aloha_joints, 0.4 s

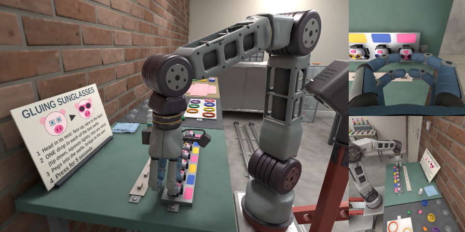R joints -41 0 109 -1 72 -50, 606 265 29, 0 -2 -100, -3 100 -2, 18, tips 18 -18 131, 18 16 131, -18 10 128, -18 -11 128. Torso joints 60. Camera 522 652 332, 17 -93 -32, -98 -18 1
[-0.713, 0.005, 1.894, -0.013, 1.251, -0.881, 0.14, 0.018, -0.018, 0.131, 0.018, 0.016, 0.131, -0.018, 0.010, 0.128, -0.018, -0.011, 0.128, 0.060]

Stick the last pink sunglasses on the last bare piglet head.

[-0.713, 0.008, 1.902, -0.013, 1.241, -0.881, 0.02, 0.018, -0.014, 0.129, 0.018, 0.011, 0.128, -0.018, 0.011, 0.128, -0.018, -0.011, 0.128, 0.060]
